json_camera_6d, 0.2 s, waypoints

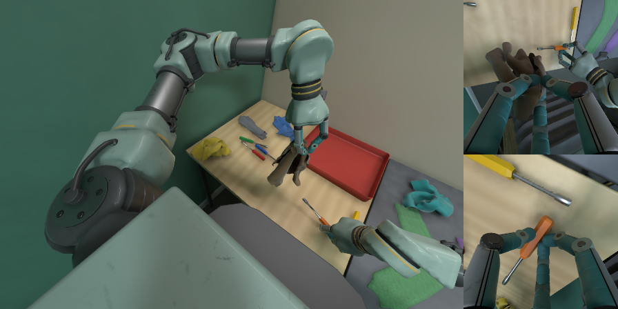R 332 255 514, 9 34 94, -77 62 -15, 9, tips 0 -17 146, 5 9 143, -7 9 144. L 209 -16 433, 27 79 55, 92 -5 -38, 1, tips 0 9 148, 8 -4 148, -7 -5 148. Base. Camera 598, 0 -64 -77
{"right": {"position": [0.332, 0.255, 0.514], "rotation": [0.630, 0.709, -0.316, -0.772, 0.617, -0.154], "gripper": 0.009, "thumb": [0.000, -0.017, 0.146], "index": [0.005, 0.009, 0.143], "middle": [-0.007, 0.009, 0.144]}, "left": {"position": [0.209, -0.016, 0.433], "rotation": [0.269, -0.613, 0.743, 0.924, -0.053, -0.379], "gripper": 0.001, "thumb": [0.000, 0.009, 0.148], "index": [0.008, -0.004, 0.148], "middle": [-0.007, -0.005, 0.148]}, "base": [0.000, 0.000, 0.000]}

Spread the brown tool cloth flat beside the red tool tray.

{"right": {"position": [0.332, 0.255, 0.514], "rotation": [0.630, 0.709, -0.316, -0.772, 0.617, -0.154], "gripper": 0.000, "thumb": [0.000, 0.000, 0.137], "index": [-0.006, -0.005, 0.133], "middle": [0.005, -0.004, 0.134]}, "left": {"position": [0.189, -0.043, 0.437], "rotation": [0.139, -0.640, 0.756, 0.965, -0.083, -0.247], "gripper": 0.028, "thumb": [0.000, -0.015, 0.132], "index": [-0.022, 0.013, 0.124], "middle": [0.023, 0.013, 0.123]}, "base": [0.000, 0.000, 0.000]}
